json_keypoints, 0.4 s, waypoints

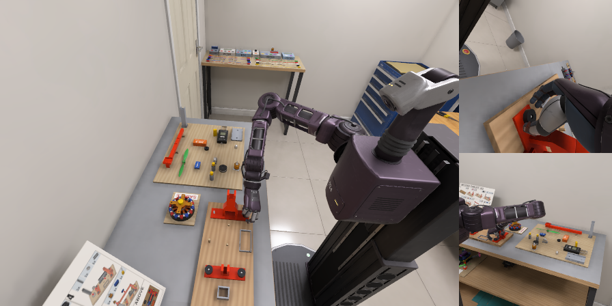R 375 -25 895, 29 11 -95, -34 94 0, 33, tips 9 13 105, 20 59 105, 5 59 105, -8 34 55, -18 33 50. Base. Camera 441 433 1614, 3 -75 -66, -100 -7 4
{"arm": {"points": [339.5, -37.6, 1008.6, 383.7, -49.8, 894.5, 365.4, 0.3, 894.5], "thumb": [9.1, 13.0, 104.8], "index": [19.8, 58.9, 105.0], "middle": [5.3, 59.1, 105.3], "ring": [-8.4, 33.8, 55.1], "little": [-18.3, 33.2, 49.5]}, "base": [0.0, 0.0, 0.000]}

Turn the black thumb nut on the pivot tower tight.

{"arm": {"points": [337.7, -61.0, 1009.4, 380.6, -69.8, 895.3, 364.7, -26.5, 895.4], "thumb": [13.7, 21.3, 103.8], "index": [19.8, 60.0, 104.9], "middle": [5.3, 59.3, 105.3], "ring": [-8.4, 33.8, 55.2], "little": [-18.1, 33.2, 49.6]}, "base": [-0.1, 0.1, 0.000]}
